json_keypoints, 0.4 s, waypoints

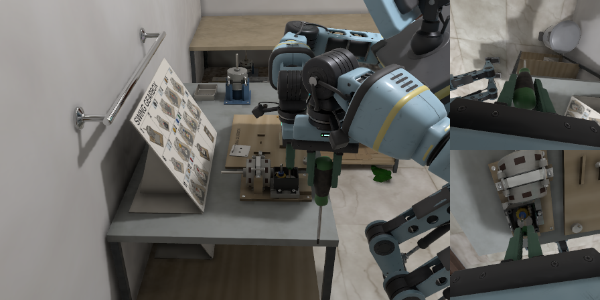R 465 59 96, 0 0 -100, -6 -100 0, 10. L 441 349 236, -1 0 -100, 98 -19 -1, 31. Base. Camera 596 1053 721, 3 -86 -51, -100 -2 -3
{"right": {"points": [465.1, 58.5, 216.0, 465.9, 73.9, 96.0, 464.2, 43.6, 96.0]}, "left": {"points": [442.4, 348.9, 356.3, 466.1, 344.1, 236.0, 415.7, 354.1, 236.7]}, "base": [0.0, 0.0, 0.000]}

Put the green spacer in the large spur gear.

{"right": {"points": [465.4, 58.6, 204.9, 465.9, 72.9, 84.9, 464.3, 45.0, 84.8]}, "left": {"points": [442.4, 348.9, 356.6, 450.7, 347.2, 236.5, 431.1, 351.1, 236.7]}, "base": [-0.2, 0.0, 0.000]}
